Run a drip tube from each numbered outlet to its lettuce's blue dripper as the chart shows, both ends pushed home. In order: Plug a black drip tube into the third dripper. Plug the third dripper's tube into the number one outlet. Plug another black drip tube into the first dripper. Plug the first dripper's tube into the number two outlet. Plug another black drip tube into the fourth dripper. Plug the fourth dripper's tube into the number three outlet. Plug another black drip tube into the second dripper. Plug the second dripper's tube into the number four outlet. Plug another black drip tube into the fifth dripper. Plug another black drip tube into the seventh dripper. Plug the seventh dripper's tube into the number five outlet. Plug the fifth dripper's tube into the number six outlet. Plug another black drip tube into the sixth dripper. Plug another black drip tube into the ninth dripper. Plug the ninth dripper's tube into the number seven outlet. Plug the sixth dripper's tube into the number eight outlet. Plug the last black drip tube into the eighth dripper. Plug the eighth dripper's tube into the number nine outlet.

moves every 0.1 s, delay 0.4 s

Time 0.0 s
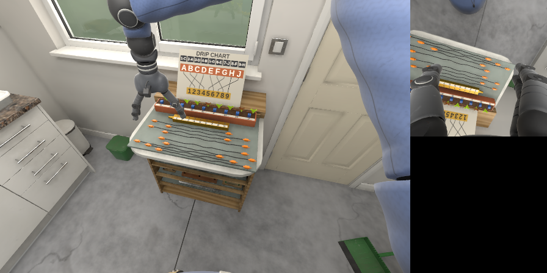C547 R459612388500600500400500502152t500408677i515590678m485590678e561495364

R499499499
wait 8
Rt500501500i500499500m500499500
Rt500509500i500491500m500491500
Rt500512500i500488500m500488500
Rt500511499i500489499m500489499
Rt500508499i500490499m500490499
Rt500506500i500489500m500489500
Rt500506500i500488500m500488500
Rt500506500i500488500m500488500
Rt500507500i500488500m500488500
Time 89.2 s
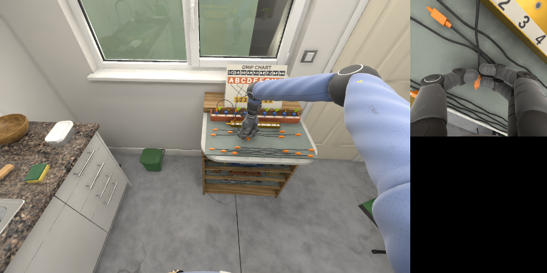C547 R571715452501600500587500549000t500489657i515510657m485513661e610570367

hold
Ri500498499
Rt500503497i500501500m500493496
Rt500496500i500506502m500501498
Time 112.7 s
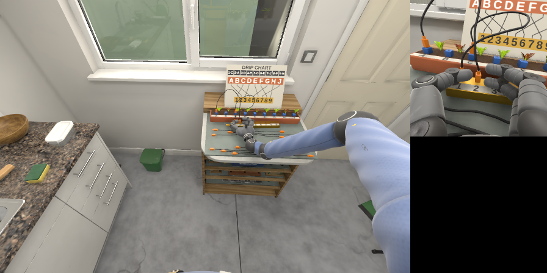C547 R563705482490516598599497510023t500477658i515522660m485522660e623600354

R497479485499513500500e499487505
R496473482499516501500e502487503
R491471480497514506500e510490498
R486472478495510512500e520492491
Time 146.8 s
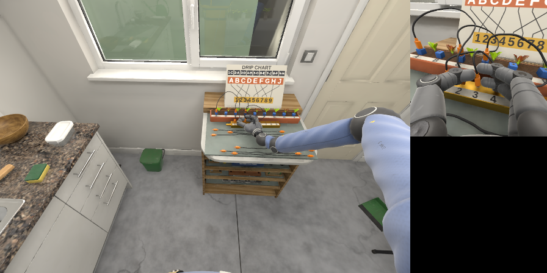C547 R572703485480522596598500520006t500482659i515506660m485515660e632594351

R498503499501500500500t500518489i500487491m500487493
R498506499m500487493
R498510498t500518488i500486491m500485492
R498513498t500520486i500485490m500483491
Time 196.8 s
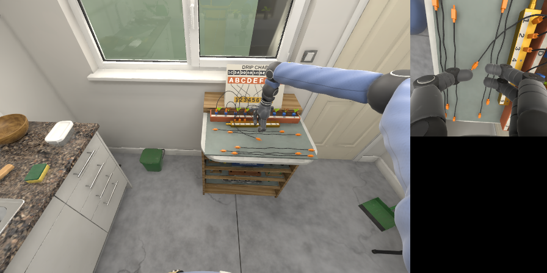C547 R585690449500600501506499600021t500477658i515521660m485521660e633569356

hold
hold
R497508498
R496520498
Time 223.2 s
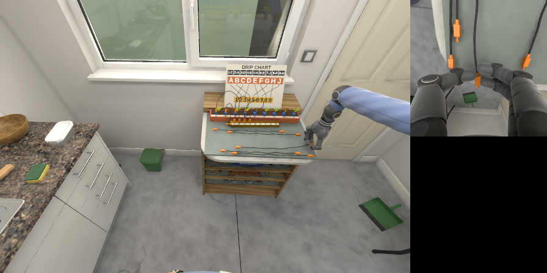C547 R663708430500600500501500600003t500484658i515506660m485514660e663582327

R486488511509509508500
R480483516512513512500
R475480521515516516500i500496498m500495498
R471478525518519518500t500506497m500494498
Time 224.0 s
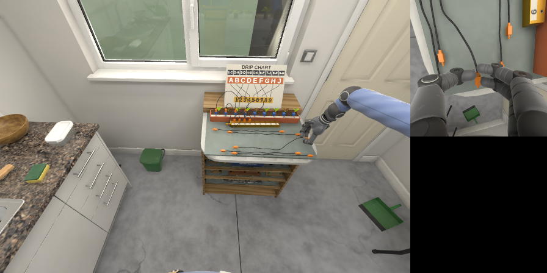C547 R652701439483596522525483595003t500484658i515505660m485514660e671584318

R465482523520520520500m500491496
R462485523520520520500i500493496
R458490521520520520500m500490495
R456494519520521520500t500510494e484547490
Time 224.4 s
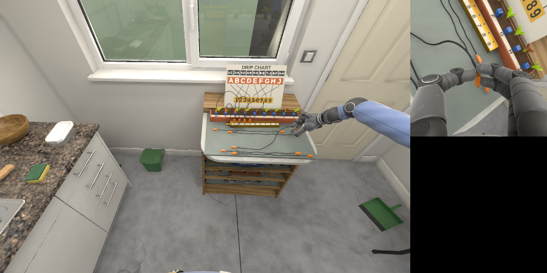C547 R639692452470579553558471576002t500485658i515504660m485514660e678591304

R455496518521521519500e476553496
R454496518521521519500e466560502
R455497518520520519500
R458498519518519518500e449561516
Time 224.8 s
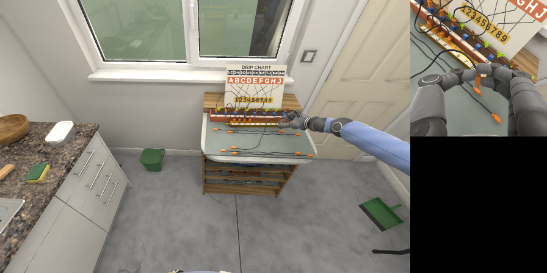C547 R622686463471553580584475547002t500485659i515504659m485514660e678604295

R462500523516517515500e444552524
R467500529514514512500e440545529
R475502535510509508500e444532532
R482504538505505504500e452519533
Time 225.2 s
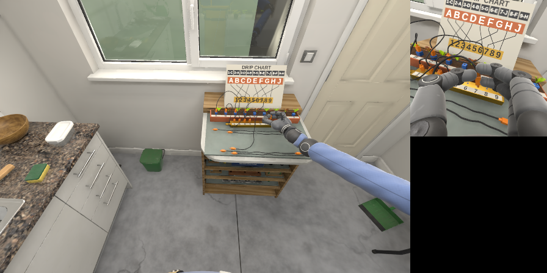C547 R604685472486523596598492516002t500485659i515504659m485514660e666626295

R489503535e462509530
R492504529e470504525
R495503519e478502519
R497502510500501500500e486501512
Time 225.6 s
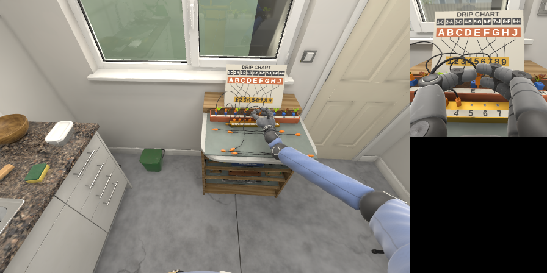C547 R593685486500506600600507500002t500485659i515504659m485514660e644644306

R498499503
hold
hold
R499499499
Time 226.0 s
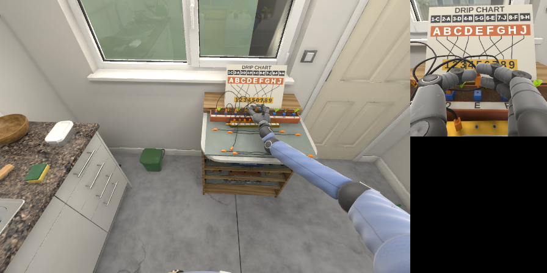C547 R590687497501505600600507499002t500485659i515504659m485514660e632646316

hold
hold
hold
hold
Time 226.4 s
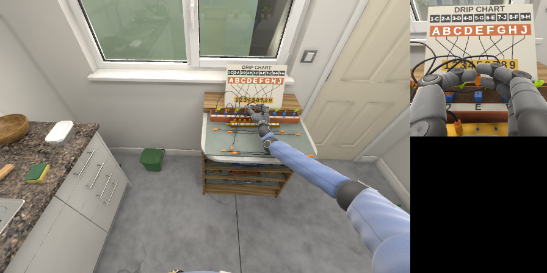C547 R590687498501505600600507498002t500485659i515504659m485514660e631646317

R499501497499502500500t500512493i500492495m500489494
R499504496497503500500t500516490i500489493m500485492
R498506496497503500500t500517490i500488493
R499505498498503500500
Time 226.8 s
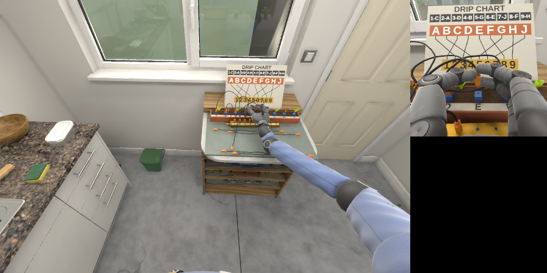C547 R590687498501505600600507498002t500485659i515504659m485514660e631646317

R499504501t500513492i500490494m500487494
R499502502499501500500t500510494i500493496m500489495
R499501501t500508496i500495497m500491497
R499500499
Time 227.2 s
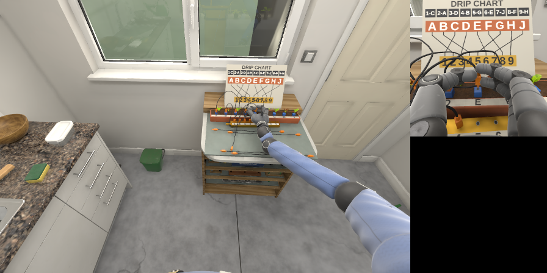C547 R590690497505508600600507494001t500486659i515504659m485514660e630647316

Rm500491496
hold
R499499499t500510494i500493496m500490495
hold
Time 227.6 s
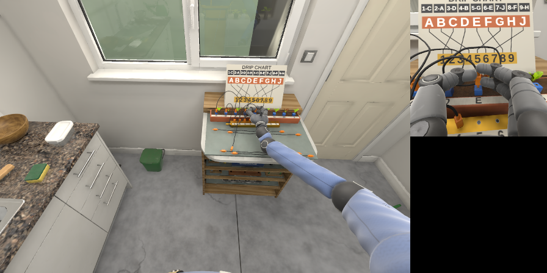C547 R590692498507510599599507493001t500485659i515504660m485514661e628648317

Rt500513492i500490494m500488493
R499502499501500499500t500518488i500486491m500483490
R499505498501500498500t500520486i500485490m500481489
R499508498501500498500t500522484i500484488m500480488
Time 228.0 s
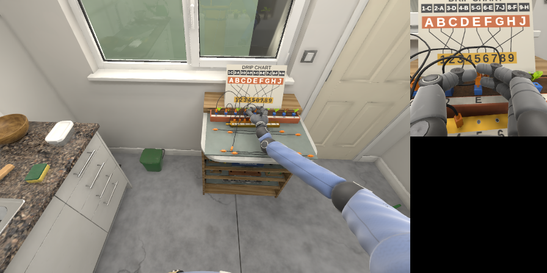C547 R590692498507510599599507493001t500485659i515504660m485514661e628648317

R499511499t500523484i500483488
R499512499m500480488
R498514499
Re494501503
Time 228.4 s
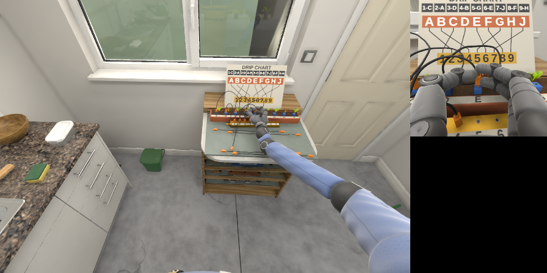C547 R590693498507508599600506493000t500486659i515503660m485513660e627648318

R499509499
R499503498
R499498498
R499497498
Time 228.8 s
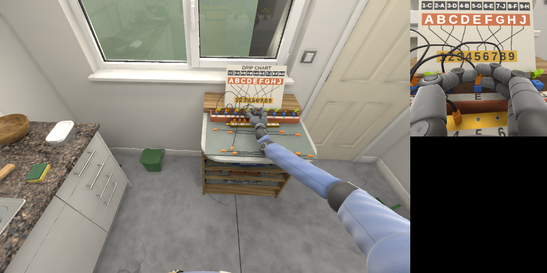C547 R591695499507508599600506493000t500486659i515502659m485514660e625650319

R499497498
hold
hold
Rt500520486i500487490m500482489
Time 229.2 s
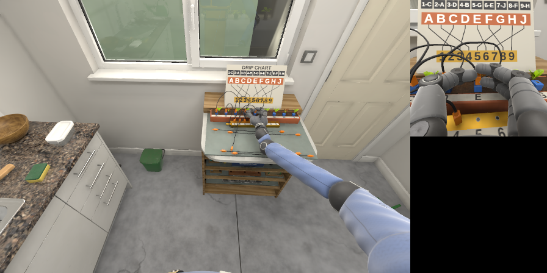C547 R590694498507509599600505493000t500486659i515502659m485513660e626649318

Rt500509493i500499496m500492494
Rt500497498i500513500m500503498
Rt500492500i500517501m500508500
Rt500491500i500517501m500508500
Rt500493501i500509501
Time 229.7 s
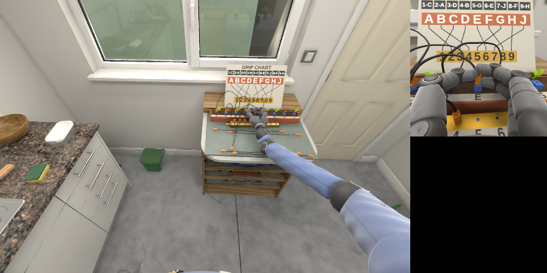C547 R590694498507508599600505493000t500486659i515503659m485513660e626649317

Rt500498500i500503500m500502500
hold
R499497498t500501500i500499500m500499500
R499497495
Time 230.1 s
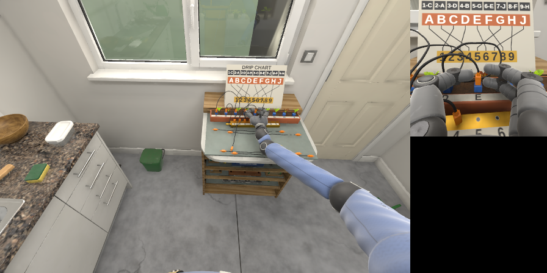C547 R590694497507508599600506493020t500478658i515521660m485521660e626649317

R498496488
R498494480
R498493470e519500483
R497494461e523500478
R497494456500499499500e525501473
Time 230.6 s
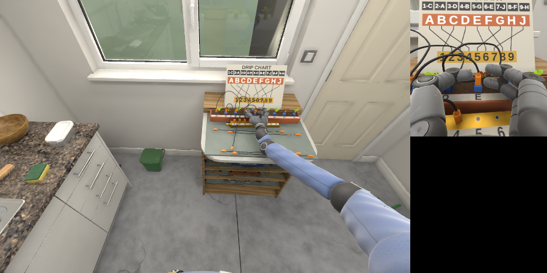C547 R590694497507508599600506493022t500477658i515521660m485521660e627649317

R497495452499498498500e528499470
R502494454498496494500e534490472
R508494460495493489500e541478475
R514494467492489484500e548464479
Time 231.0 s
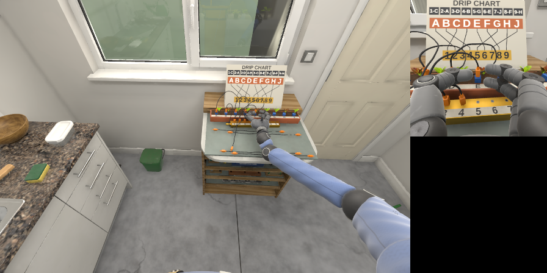C547 R590692485507509599600506492021t500477658i515521660m485521660e635649309

R520493473490484479500e552451483
R525494476488482476500e552443485
R527495476486481476500
R526494476485481476500
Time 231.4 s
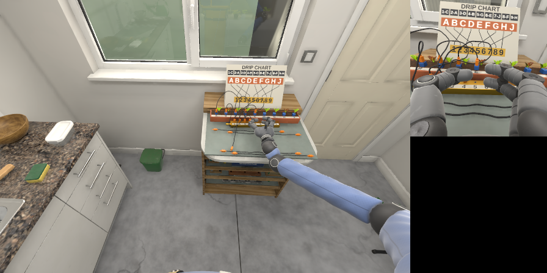C547 R591690466502513599600496498021t500477658i515521660m485521660e651644296

R527494476484481476500
R528495477483481476500
R528496476481481477500
R529497475479481478500e513457508
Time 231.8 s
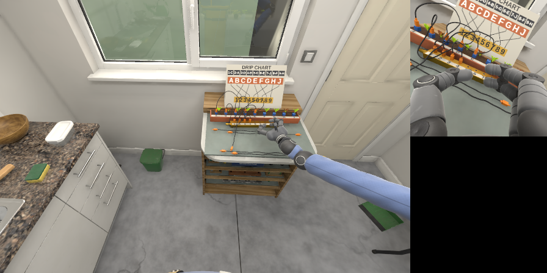C547 R600689455487530594591466524021t500477658i515521660m485521660e671623290

R529496475478482479500e507462514
R530497475477483479500
R530498475476483480500
R531499474474484482500
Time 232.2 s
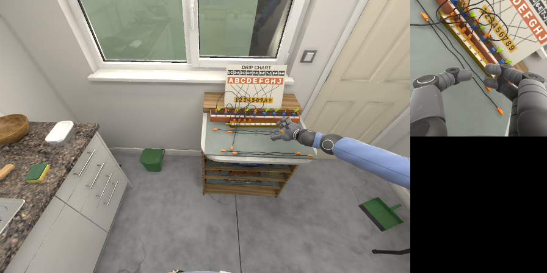C547 R612689445479557579565448555021t500477658i515521660m485521660e683602287

R532500474472486484500
R530501475472487486500
R526501477474490488500
R520500481478493490500e476490543
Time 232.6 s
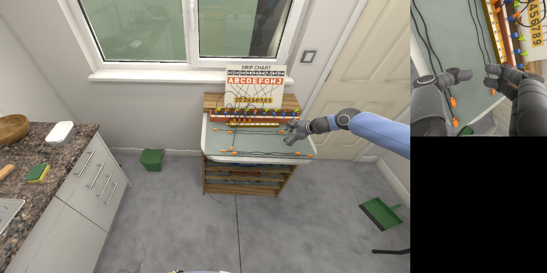C547 R624690433483583552532454583021t500477658i515521660m485521660e684589293

R513499487484495493500e480489535
R508498493490497496500e485494524
Re491498513
hold
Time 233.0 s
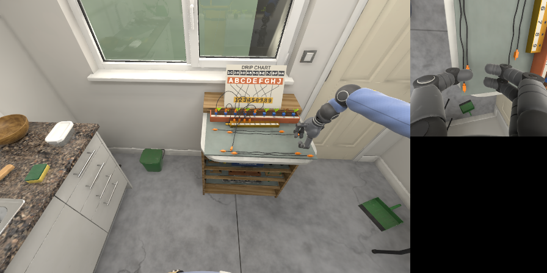C547 R638691422494598516508484598021t500477658i515521660m485521660e678584308

hold
R499498499
R498504499
R496513499500501499500e495500507
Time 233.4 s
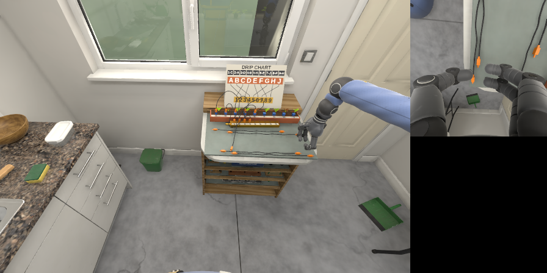C547 R642692418499600501503499600021t500477658i515521660m485521660e673580316

R495525499500502499500e492503511
R493535500500502500500e489513511
R494540499e488520510
R497534499500501500500
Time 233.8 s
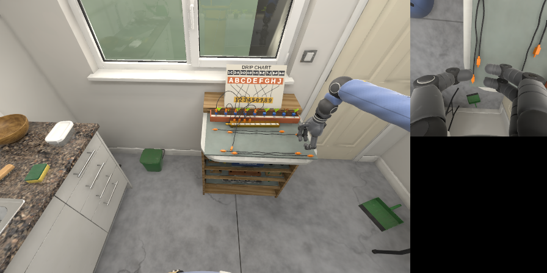C547 R642692418500600500503500600021t500477658i515521660m485521660e672580317

R498523501
R498513503501499499500
R499505508501496499500
R498502512500492500500
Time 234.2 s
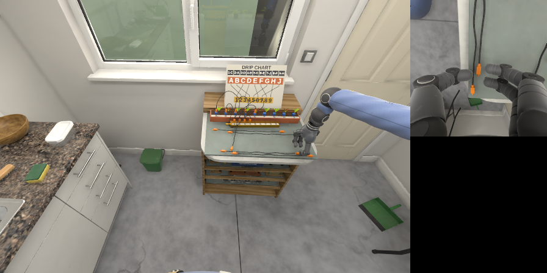C547 R641707418500600499505501600021t500477658i515521660m485521660e669584320

R498501514500490500500
R498500511500491500500
R498499506501493500500
hold
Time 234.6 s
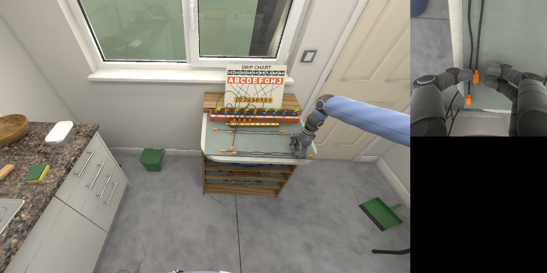C547 R640715420501600500503500600021t500477658i515521660m485521660e666588323

hold
R499498499
hold
hold
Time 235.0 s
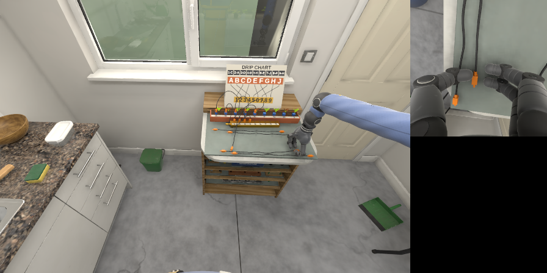C547 R640716425500600499490501599021t500477658i515521660m485521660e662588327

R499500499t500504500i500495500m500495500
R499501499
Rt500504500i500495500m500495500
R499499499t500503500i500495500m500495500
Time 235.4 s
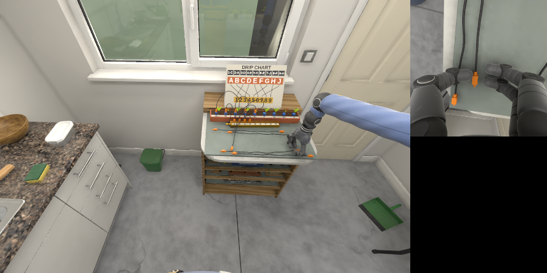C547 R640716425500600500489500599021t500477658i515521660m485521660e662588327

Rt500503500i500495500m500495500
Rt500503500i500495500m500495500
Rt500499500i500495500m500501500
Ri500495500m500501500
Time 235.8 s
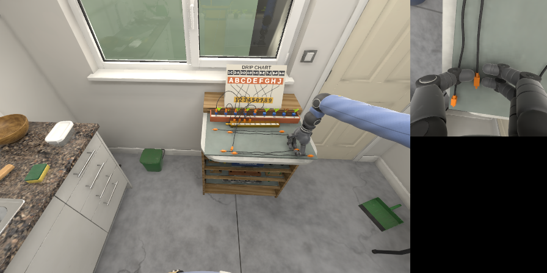C547 R640716425500600500489500599013t500481658i515516660m485516660e662588327

R499496499t500502499i500500499m500498499
R499492499t500506497i500498498m500494497
R499487499t500510496i500496497m500491496
R499484499t500509495i500494497m500491496
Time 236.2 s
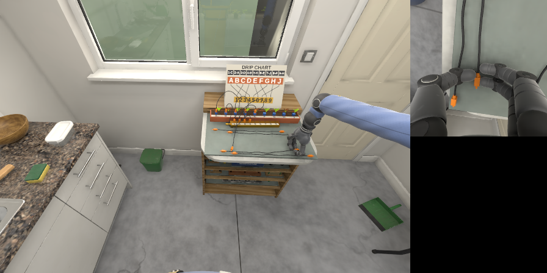C547 R640716425500600500489500599007t500483659i515510660m485513660e662589327

R499484498t500509495
R499486498m500491496
R499491499m500490496
Ri500495498
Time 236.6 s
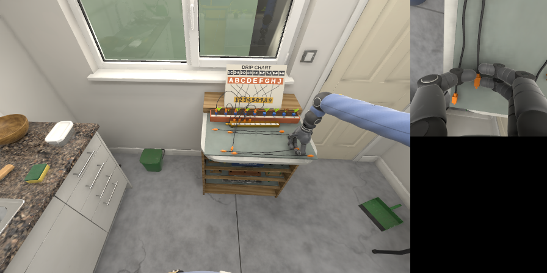C547 R640714425500600500489500599004t500484658i515508659m485513660e663587326

Rt500509495
hold
hold
hold
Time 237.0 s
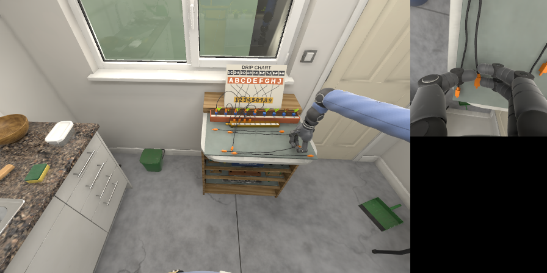C547 R640709425500600500489500599002t500485658i515507658m485513660e664585326

hold
hold
hold
hold
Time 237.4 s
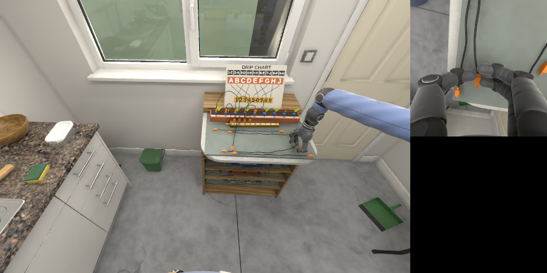C547 R640709425500600500489500599002t500485658i515506659m485512660e664585326

hold
R498505499
R498513499
R499515499e492507507
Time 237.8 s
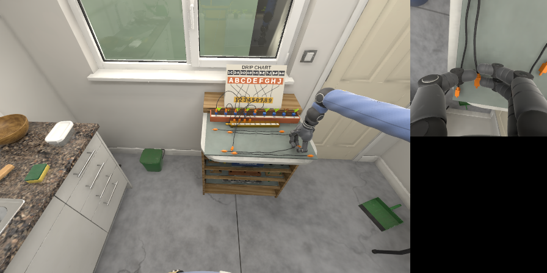C547 R640709425500600500489500599002t500485658i515506659m485512660e664585326

R499511498
R499505498
hold
hold
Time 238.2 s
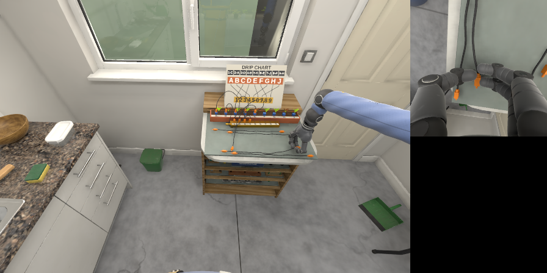C547 R640712425500600500489500599002t500485658i515506659m485512660e663587327

hold
Rt500510495
Rt500506497i500500499m500494497
R500498499t500499499i500508501m500502499
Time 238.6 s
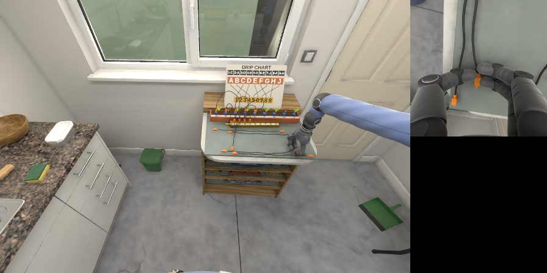C547 R640716425500600500489500599002t500485658i515506659m485512660e662588327

Rt500494500i500513501m500507499
R499498499t500493501i500512501m500507500
Rt500494501m500506500
Rt500498500i500503500m500503500
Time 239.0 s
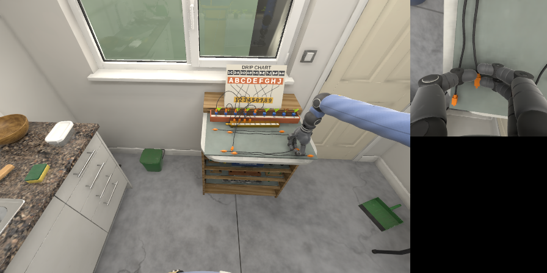C547 R640716425500600500489500599003t500485658i515507659m485513660e662588327

Rm500501500
Rt500507500i500496500m500496500
R501500499t500506500i500495500
R502501499m500495500
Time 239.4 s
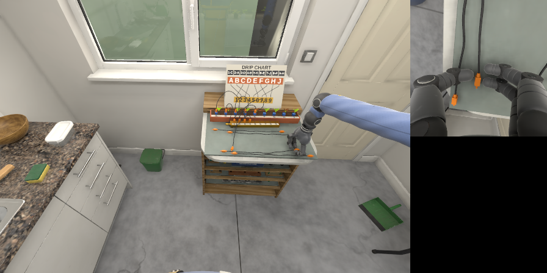C547 R640716425500600500489500599019t500478659i515520660m485520660e662588327

R501500499t500503500i500495500m500495500
Ri500495500m500495500
R499498499t500498500i500495500m500501500
Ri500495500m500501500
Ri500495500
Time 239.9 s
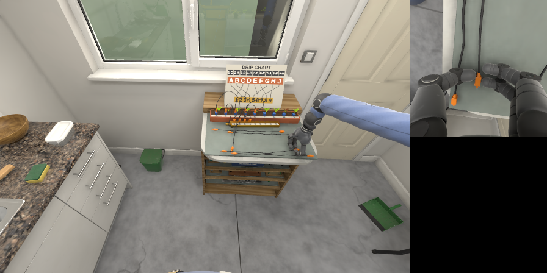C547 R641717425500600500489500599010t500484658i515516660m485517660e662588327

Ri500495500
R499496499i500495500
R499493499i500495500
R499488499t500504498i500498498m500497498
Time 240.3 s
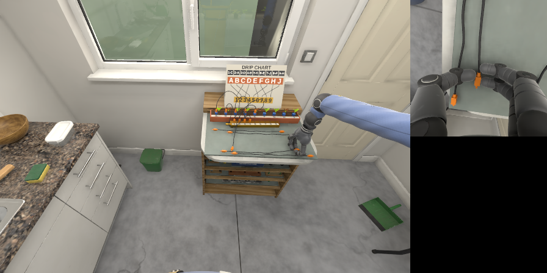C547 R641717425500600500489500599008t500483659i515511660m485515660e662588327

R499484499t500507497i500497497m500495498
R499483499t500506498i500499498
R499485499
R499491499i500498499
